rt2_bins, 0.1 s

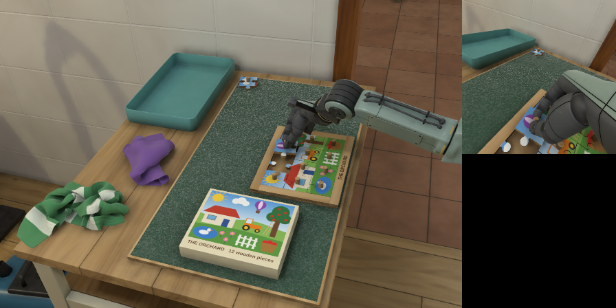R 574 151 882, 26 33 -91, 77 -64 -1, 0, tips 19 44 148, 22 69 150, 8 54 76, -13 52 67. Camera -191 860 1674, 64 -44 -62, -60 -80 -6

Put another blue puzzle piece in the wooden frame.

0 128 128 128 128 128 128 255 128 128 128 128 128 128 128 128 128 128 128 128
